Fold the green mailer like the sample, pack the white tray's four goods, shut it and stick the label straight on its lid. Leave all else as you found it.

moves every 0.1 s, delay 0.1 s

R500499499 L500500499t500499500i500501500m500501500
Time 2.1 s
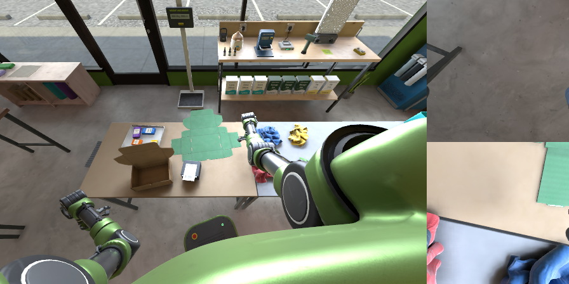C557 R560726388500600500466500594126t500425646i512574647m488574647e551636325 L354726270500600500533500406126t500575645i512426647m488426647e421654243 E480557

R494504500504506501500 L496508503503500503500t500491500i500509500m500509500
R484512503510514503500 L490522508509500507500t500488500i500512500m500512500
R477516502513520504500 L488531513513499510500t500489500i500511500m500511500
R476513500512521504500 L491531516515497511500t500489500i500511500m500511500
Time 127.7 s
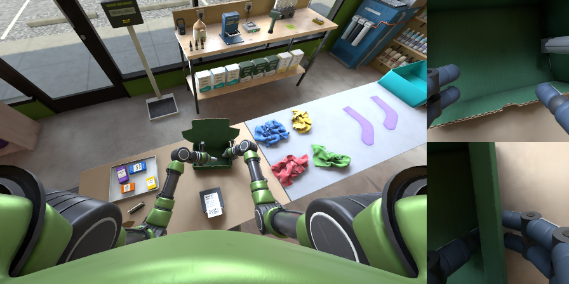C560 R528728355498598521600501504004t500489643i512510645m488510644e554656259 L498704339529588538594480474072t500545645i512456647m488456647e442656239 E500560

L547507492510508492500
L540511503509506493500
L534515511508505493500
L527519514
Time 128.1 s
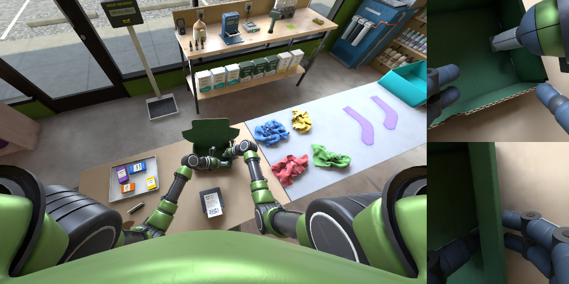C560 R528728355498598521600501504004t500489643i512510645m488510644e554656259 L512707339539581544590476465072t500545645i512456647m488456647e441656241 E500560

Rt500516493i500485493m500486494 L519520512503502497500
L511516507
L505509502501500499500
hold
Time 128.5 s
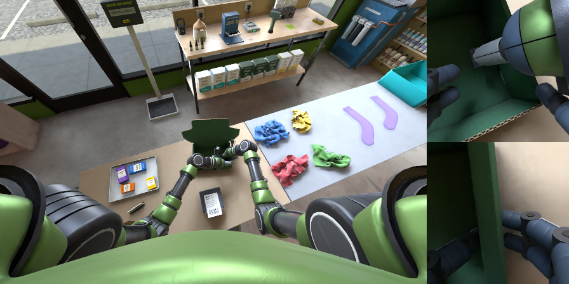C560 R528728354498598521600501504004t500489643i512510645m488510645e554656259 L517713342542579545589474463072t500545645i512456647m488456647e443657246 E500560

Rt500517492i500484492m500485493
hold
hold
Rt500513495i500488495m500489496
Rt500509497i500490496m500491497 L500499500
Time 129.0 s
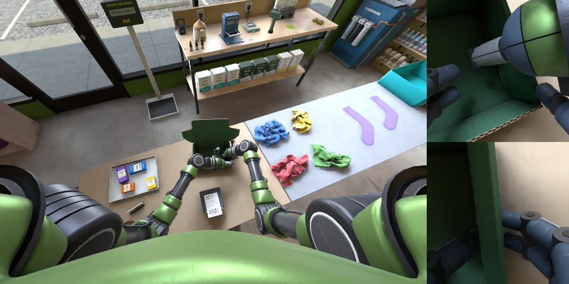C560 R528728355498598521600502504004t500489643i512510645m488510645e554656259 L517713342542579546589474463072t500545645i512456647m488456647e443657246 E500560

Rt500507498i500492497m500493498
Rt500506499i500493497m500494498
Rt500505499i500494498m500495498
Rt500504499i500495498m500496499
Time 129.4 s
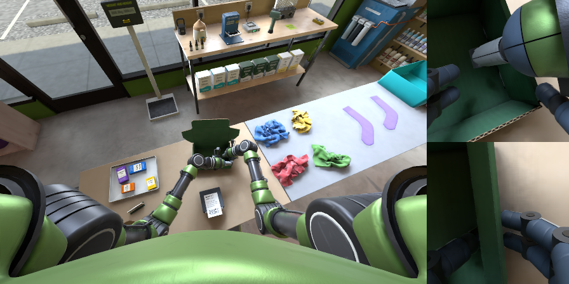C560 R528728355498598521600502504005t500488645i512510645m488510645e554656259 L517713342542579546589474463072t500545645i512456647m488456647e443657246 E500560

Rm500497499
Rt500505499i500494498m500495499
Rm500495498 L500502499
Ri500495498 L501505500
Ri500494498m500495498 L501507500
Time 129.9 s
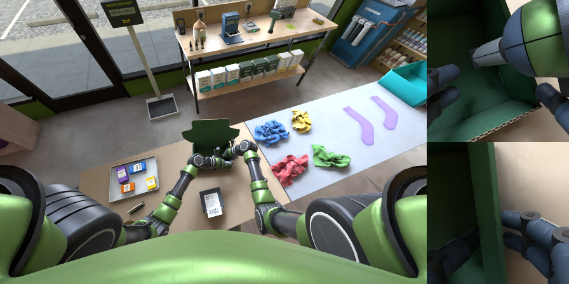C560 R528728355498598521600502504006t500488645i512510645m488511646e554656259 L517713342542579546589474463072t500545645i512456647m488456647e443657246 E500560

L500508501
L499507500
L499507500
L499508499
